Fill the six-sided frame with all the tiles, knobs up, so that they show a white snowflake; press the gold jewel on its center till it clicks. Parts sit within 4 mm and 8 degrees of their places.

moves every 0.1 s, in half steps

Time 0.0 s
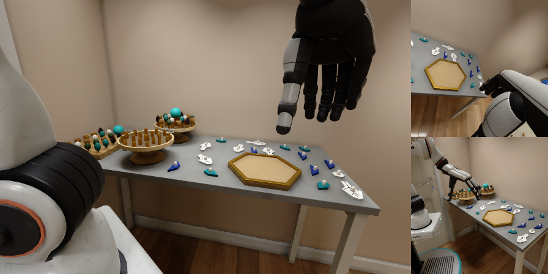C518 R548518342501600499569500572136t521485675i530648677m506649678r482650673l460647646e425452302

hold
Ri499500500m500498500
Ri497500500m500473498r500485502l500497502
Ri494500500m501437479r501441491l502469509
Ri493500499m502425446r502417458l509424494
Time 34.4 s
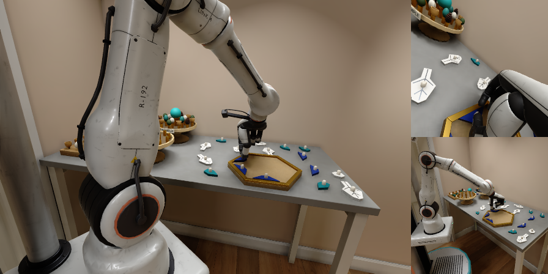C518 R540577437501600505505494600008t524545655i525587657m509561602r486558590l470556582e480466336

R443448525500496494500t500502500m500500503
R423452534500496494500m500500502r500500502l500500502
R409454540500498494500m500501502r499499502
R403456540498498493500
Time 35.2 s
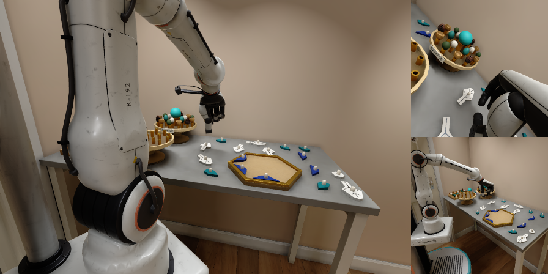C518 R502559455512599506499494600008t524546655i525588657m509562605r486557593l469556584e467464326

R403462543501496496500
R402462542500498494500
R403464540500498494500
R402466545503496494500
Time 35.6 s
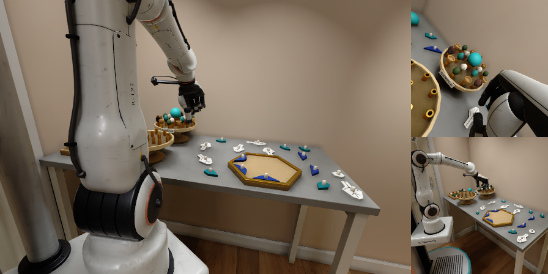C518 R481551464517598506497495600008t524546655i525588657m509562605r486557593l469556584e466464327

R401472546503496494500
R401476549501496493500
R405482550500496494500
R405488553501496496500
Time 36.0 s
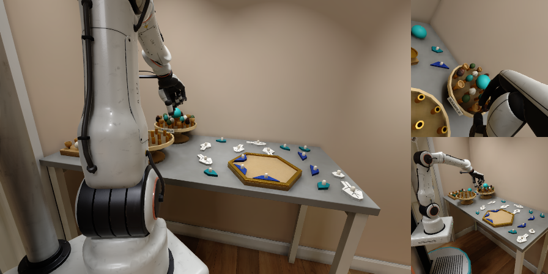C518 R459546476523597506494495600008t524546655i525588657m509562605r486557593l469556584e464464336

R405494556503496494500
R408498559501496493500
R411502561501496493500
R411512564503496494500
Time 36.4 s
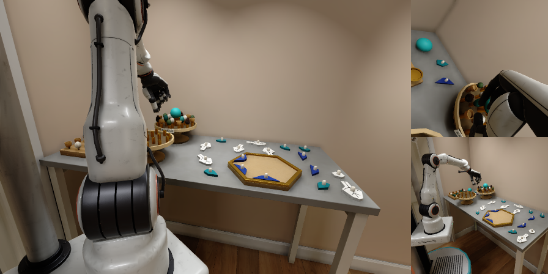C518 R439547489528596507491495599008t524546655i525588657m509562605r486557593l469556584e458468351

R417528564503498494500
R424542565501498493500
R432556565501496493500
R442566564503496494500
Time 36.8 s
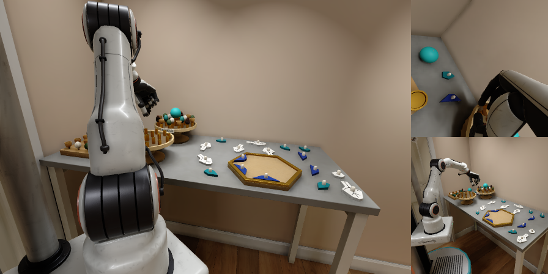C518 R423557503533594507489496599008t524546655i525588657m509562605r486557593l469556584e448478368

R452578559501498496500
R462582552501498496500
R481578537503498497500
R495570523504498498500
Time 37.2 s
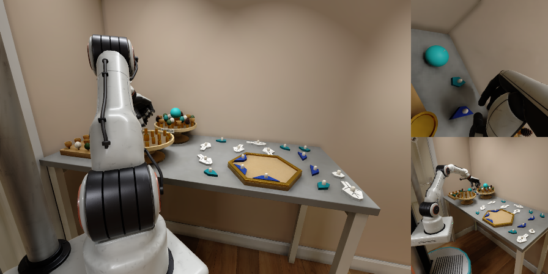C518 R415574513537593507489497599008t524546655i525588657m509562605r485557593l469556584e441491382

R504550510
R507532501503500500500
R507512498
hold
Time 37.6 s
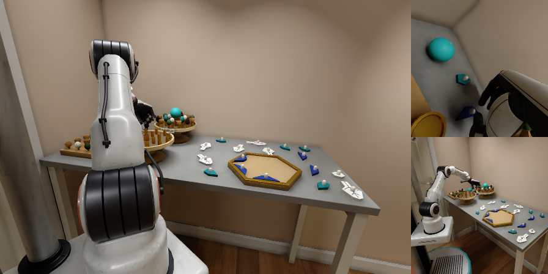C518 R416580514537593508488496599008t524546655i525588657m509562605r485557593l469556584e440493384

R501498499
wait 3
R503498497
hold
hold
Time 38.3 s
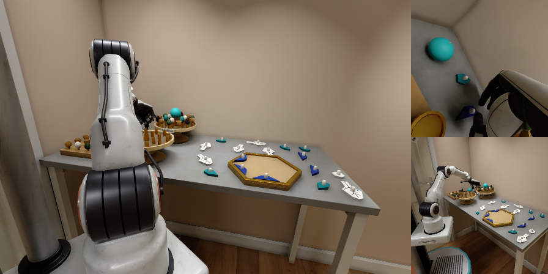C518 R416581514537593508488496599008t524546655i525588657m509562605r485557593l469556584e440493384

hold
R500506497
R500516497
R500524497
R501524499t500502500i500496500
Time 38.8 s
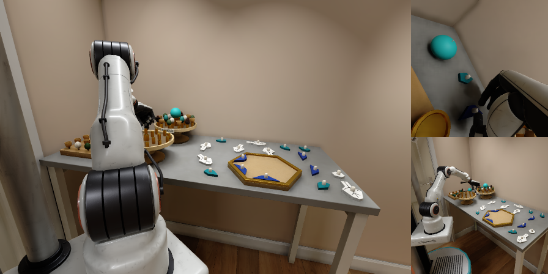C518 R416584514537593508488496599008t524546655i525588657m509562605r486557593l469556584e440494384

R501518499t500505500i500494500
R501508499i500494500
Rt500504500i501494500
R500502497t500503500i501494500
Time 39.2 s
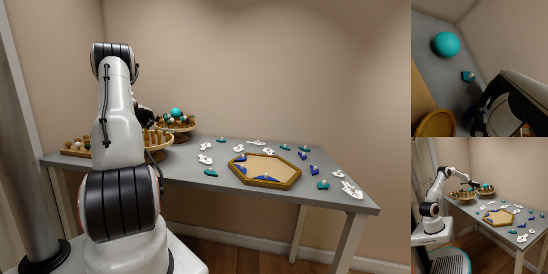C518 R416586514537593508488496599000t524551655i525582657m509562605r485557593l469556584e440494385

Rt500499499i500498499m500500499
Rm500500497r500500498l501500498
Rt501500499m500500496r500501497l501500497
Rr500501496
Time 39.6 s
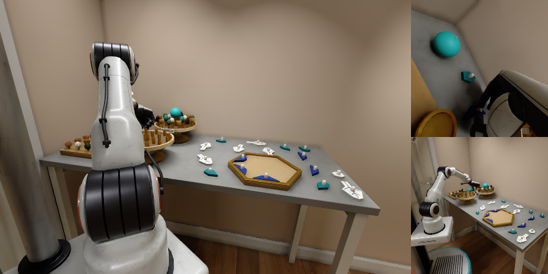C518 R416586514537593508488496599001t524549654i526580656m509562602r486557592l470556583e440495385

Rm500500498l500500498
hold
R500498497m500500499
R500490497r500500499
R498478496
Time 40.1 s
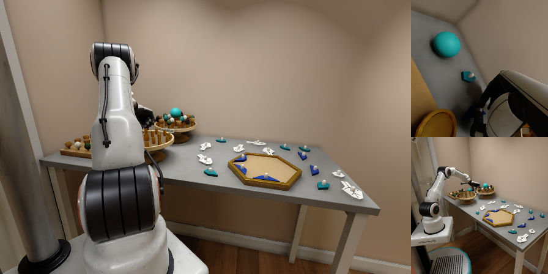C518 R416586514537593508488496599001t525549654i526581657m509562600r486558589l469556581e440494385

R494458489t500502499
R488446478
R486438456
R490434438499498499500i500499500
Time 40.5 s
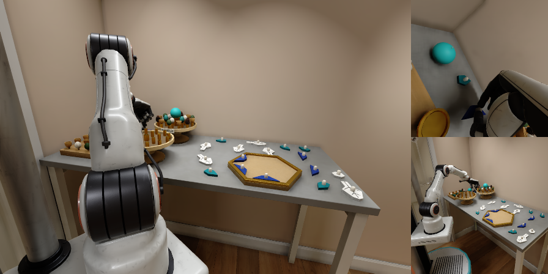C518 R414576509537593508488496599000t525550654i526581657m509562600r486558589l469556581e440489380

R500430422
R512436415i500498499
R528442413
R539446416
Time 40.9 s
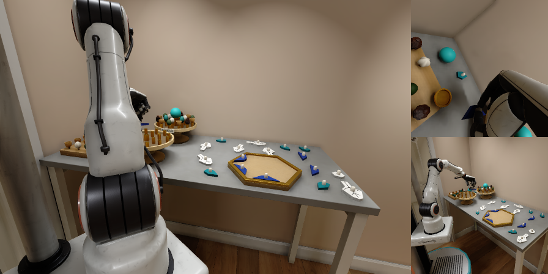C518 R416562492537592510487495599000t525550654i526581657m509562600r486558589l469556581e446476363

R553452418
R563460422
R576470426496500502500
R583478433
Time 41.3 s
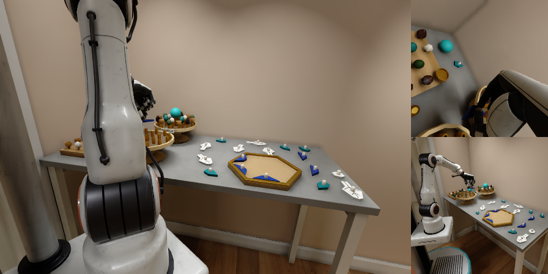C518 R429553476536593510486495599000t525550654i526581657m509562600r486558589l469556581e456467345

R591488440
R595494444
R598498444499500499500
R598498447
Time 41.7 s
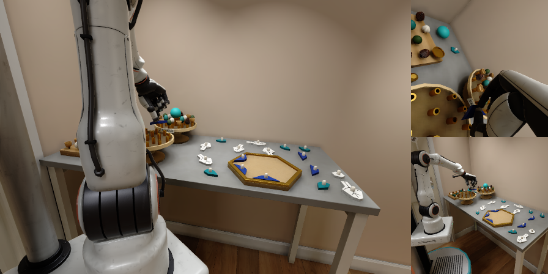C518 R449552464536593509486495599000t525550654i526581657m509562600r486558589l469556581e463464329

R598500447
R596502448
R596506448499500499500
R597506451
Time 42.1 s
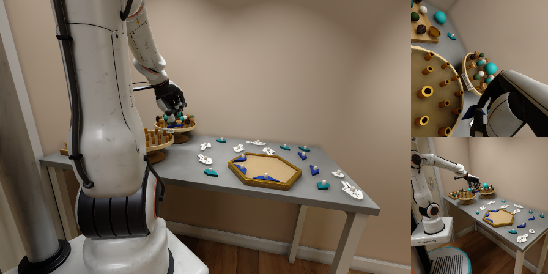C518 R470553453536593510486495599000t525550654i526581657m509562600r486558589l469556581e466464315

R597508451
R595510450
R596512448499500499500
R597512451
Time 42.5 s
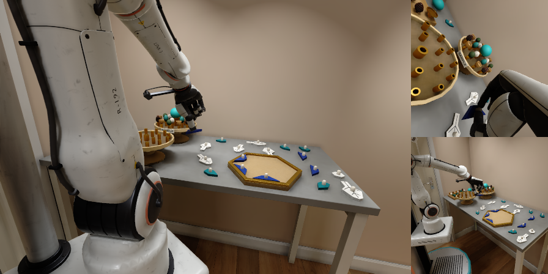C518 R491555442536593509485496599000t525550654i526581657m509562600r486558589l469556581e463465306

R597512451501498499500
R598514453
R597512454
R597514454
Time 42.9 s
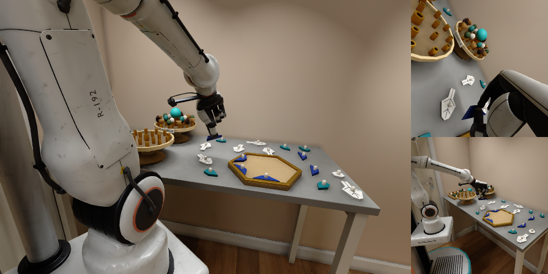C518 R512558432536593511485495599000t525550654i526581657m509562600r486558589l469556581e457466305

R598516455
R599518457499498499500
R598516458
R598516458
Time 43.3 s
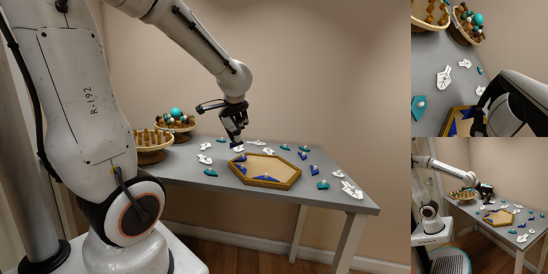C518 R533561423535593511484495599000t525550654i526581657m509562600r486558589l469556581e456465312

R600518460
R598518461
R598520458
R598522458500500497500
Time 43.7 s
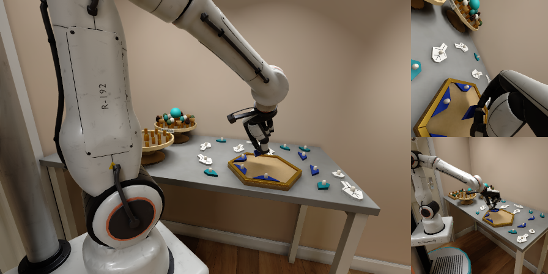C518 R555566414535593510484495599000t525550654i526581657m509562600r486558589l469556581e465464322

R594524460
R588528463
R573534470499500499500
R555538478
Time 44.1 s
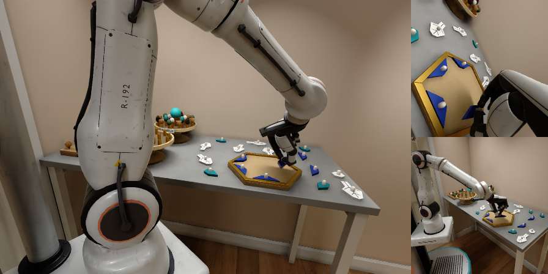C518 R574572406535593511483495598000t525550654i526581657m509562600r486558589l469556581e478465329

R532534487
R511526494
R499512499
R497504500
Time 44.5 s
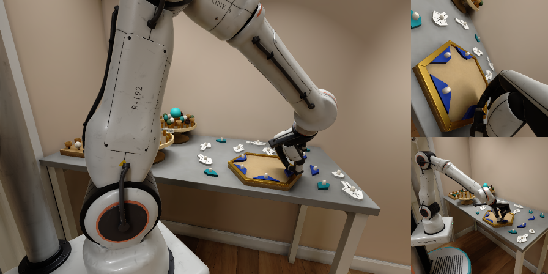C518 R578578404535593510483496598000t525550654i526581657m509562600r486558589l469556581e484466330

hold
hold
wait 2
R497498500
hold
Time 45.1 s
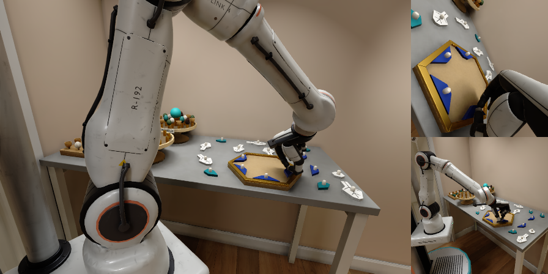C518 R578578405536593510483496598000t525550654i526581657m509562600r486558589l469556581e484466330

hold
hold
R499502499501498499500
R499504499504496498500
R500504500506496500500
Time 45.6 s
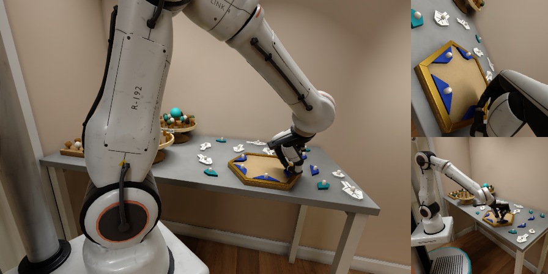C518 R578579405536592512482495598000t525550654i526581657m509562600r486558589l469556581e484466330

R500504500506496500500
R500506500
R499512499
R500512497
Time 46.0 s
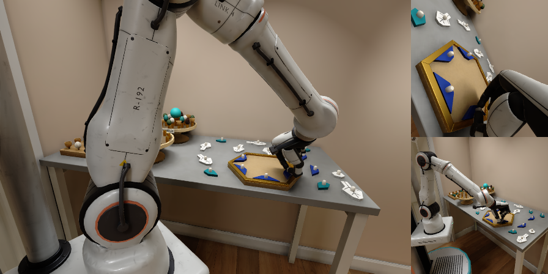C518 R578581405536592515480492598000t525550654i526581657m509562600r486558589l469556581e486466331

R501510499t500501500
R501506499i500499500
R500504497t500499500i500501500
Ri500502500
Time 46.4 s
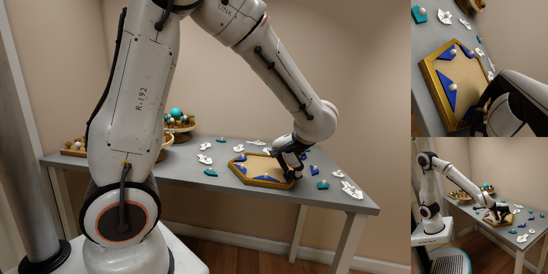C518 R578583405536592515480492598001t524550654i526581657m509562600r486558589l469556581e487467331

Rt500497500i500502500
R500500500t500497500i499503500
Rt500495500i499504500
hold
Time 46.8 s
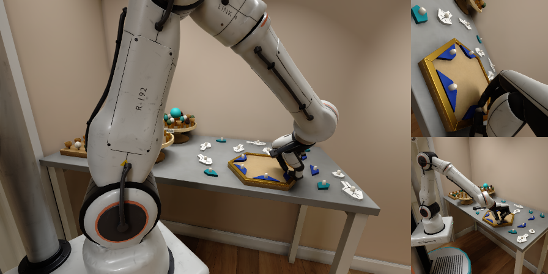C518 R578583405536592514480492598007t524546654i525585657m509562600r486558589l469556581e487467331

Rt501496501
R499494499
R499488499
R504478501501500501500t500500501m500500501r500500501
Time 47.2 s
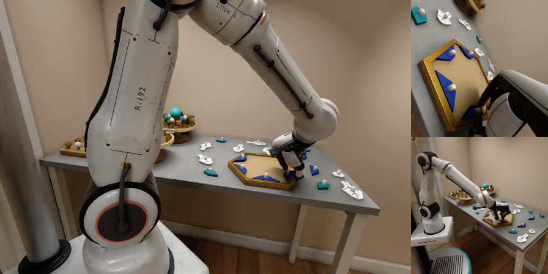C518 R578581405536592515480492598010t525543655i525586657m509562600r486558589l469556581e486466331

R514468505499498504500t499503500i500501500m500500503r500500503l500500502
R533466515497496511500
R554476527495494517500m500500503r500500503l501500503
R570486534493492521500m499500503r500500502
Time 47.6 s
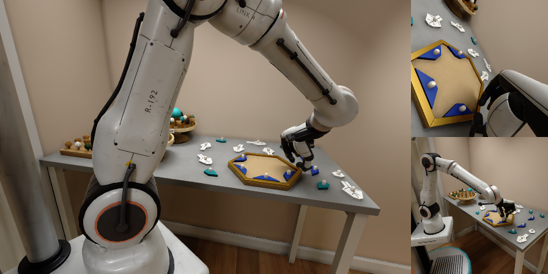C518 R587575409527596513477493597007t524546654i525587657m509562604r486557592l470556583e493469334

R577494538493492524500r500500502
R576498537493492524500
R570500534493492521500
R564502531495494517500
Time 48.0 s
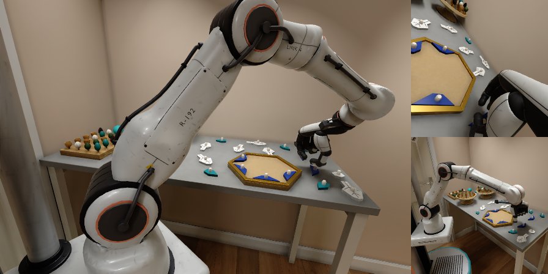C518 R602576417508599508472495596007t524546654i525588657m508562605r486557594l470556584e516482343

R560506530495494514500
R552516527496494513500
R539520520497496509500
R521520512499498504500
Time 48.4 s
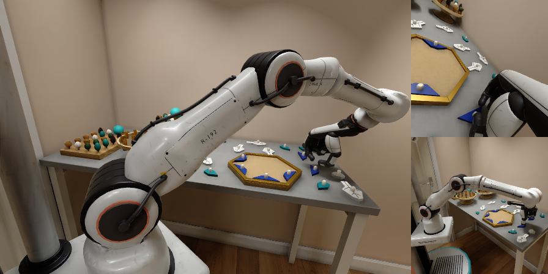C518 R611580422498600504469496595007t524546654i525588657m508562605r486557594l470556584e532500350

R509510505
R501502501
hold
hold
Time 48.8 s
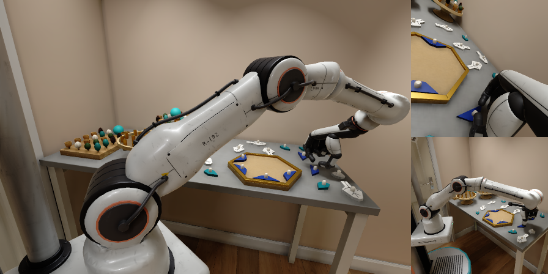C518 R612582422498600504469496595007t524546654i525588657m508562605r486557594l470556584e534503350

R499508499
R500518500
R500524500
R500522500t500502500i500496499
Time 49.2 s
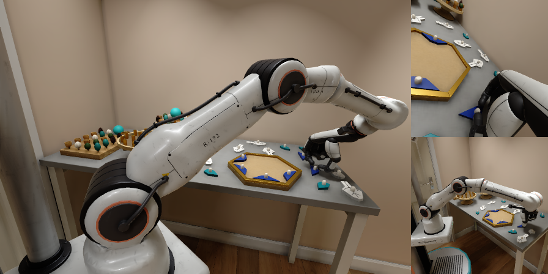C518 R612586422498600504469495595007t524546654i525587657m508562605r486557594l470556584e534504350

R499518499t500505500i500494499
R499512499
R499504499t500503500i501495500
Rt500502500i501495500
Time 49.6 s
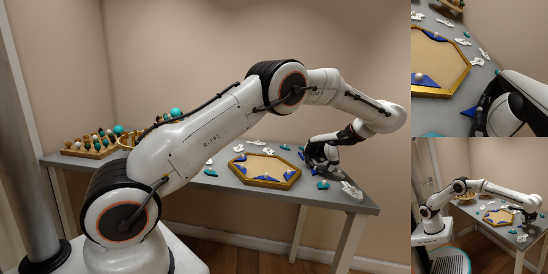C518 R612588422498600504469495595000t524551655i526582657m508562605r486557594l470556584e535504351

Rt500499499i500499499m500500499r500500499
Rt500498499m500500497r500500497l500500498
Rm500500496l500500497
Rt500501500i500499500r500500497
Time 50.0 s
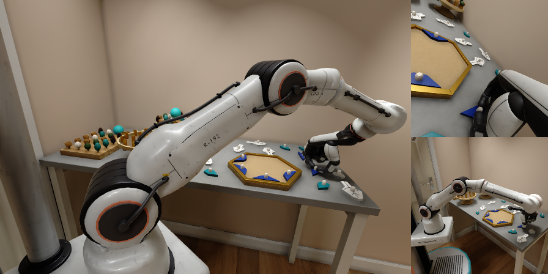C518 R612588422498600504469495595001t524549653i526582656m509562601r486557590l469556582e535504351

hold
hold
R499490499
R497478500500502500500i500498500m500500499r500501499l501500499
R493458502500506500500
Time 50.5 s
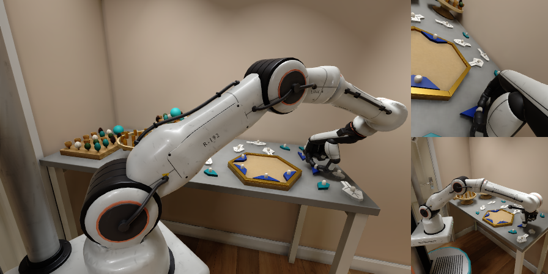C518 R612585422498600504470495595001t524550654i526581657m509562600r486558589l470556581e534503350

R485448505500510500500
R473450510500520500500
R464462515500528500500
R457472517500534500500
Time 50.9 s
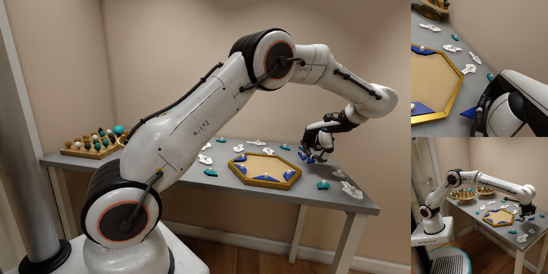C518 R606576425499600504487496599000t524550654i526581657m509562600r486558589l470556580e526493349

R454478517500538500500
R455484518499538499500
R455488518499536499500
R454492519500536500500
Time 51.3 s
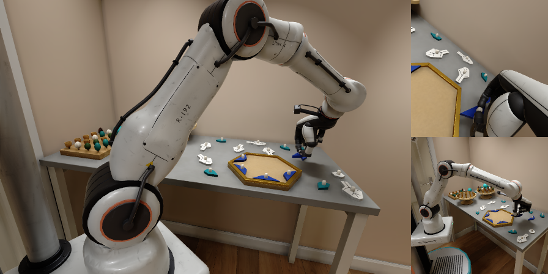C518 R596573429500600504516496599000t524550654i526581657m509562600r486558589l470556580e511480346

R452494518501536499500
R454494517500536497500
R455496518499536499500
R454498519500538500500
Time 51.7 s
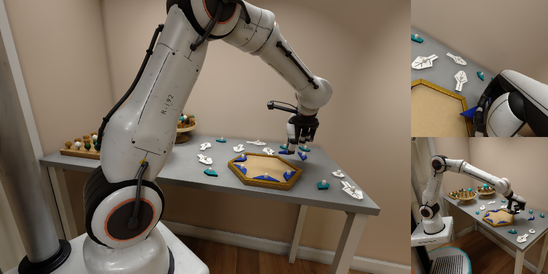C518 R587573433501600504542496590000t524550654i526581657m509562600r486558589l470556580e498473344

R455500518500536500500
R459498516499534499500
R464498515497530500500
R465500514497528500500
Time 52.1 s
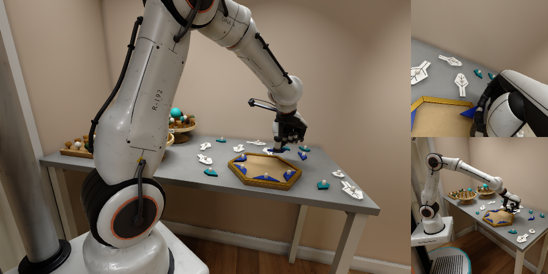C518 R578573437502600503563496577000t524550654i526581657m509562600r486558589l470556580e489469343

R466500512499526499500
R466502512500526500500
R468502513500528500500
R468504513499528501500
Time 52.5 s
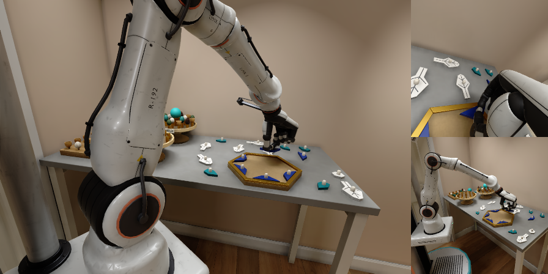C518 R571573440503600503577496563000t524550654i526581657m509562600r486558589l470556580e484468342

R466506515497528500500
R468510513499528499500
R472516512499526499500
R483522506500516500500
